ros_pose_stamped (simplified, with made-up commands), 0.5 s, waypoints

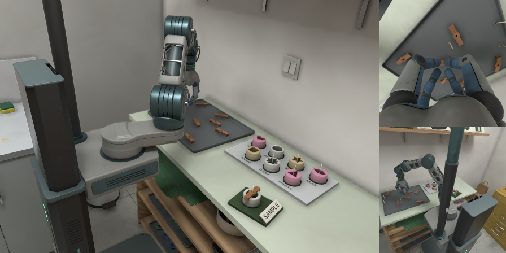R 511 257 130, 0 0 -100, 100 7 0, 18, tips 0 -19 157, 19 0 158, 0 19 158, -19 0 157. Base. Camera -273 -868 713, 51 72 -47, 82 -57 3
pose: {position: {x: 0.5111, y: 0.2565, z: 0.1296}, orientation: {x: 0.684, y: 0.730, z: -0.002, w: 0.001}}
gripper: {position: 0.0185}
thumb: {thumb_x: 0.0000, thumb_y: -0.0185, thumb_z: 0.1575}
index: {index_x: 0.0185, index_y: 0.0000, index_z: 0.1575}
middle: {middle_x: 0.0000, middle_y: 0.0189, middle_z: 0.1576}
ring: {ring_x: -0.0187, ring_y: 0.0000, ring_z: 0.1573}
base: {forward: 0.0000, left: 0.0000, turn_left: 0.000}

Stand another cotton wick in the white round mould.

pose: {position: {x: 0.5061, y: 0.2986, z: 0.1036}, orientation: {x: 0.684, y: 0.730, z: 0.001, w: 0.000}}
thumb: {thumb_x: 0.0000, thumb_y: -0.0192, thumb_z: 0.1576}
index: {index_x: 0.0184, index_y: 0.0000, index_z: 0.1574}
middle: {middle_x: 0.0000, middle_y: 0.0191, middle_z: 0.1576}
ring: {ring_x: -0.0188, ring_y: 0.0000, ring_z: 0.1572}
base: {forward: 0.0002, left: 0.0000, turn_left: 0.000}
